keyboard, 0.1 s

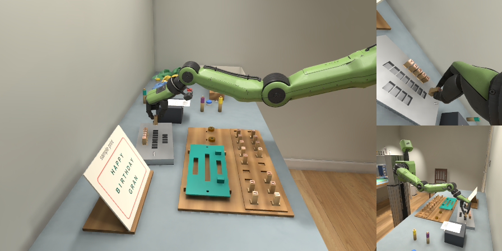R -113 398 925, -10 94 32, -99 -9 -6, 1, tips 16 35 125, 17 58 126, 7 45 63, -10 43 55. Base. Camera 482, 1 42 91, 100 -3 0

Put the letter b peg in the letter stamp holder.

> f7 x1
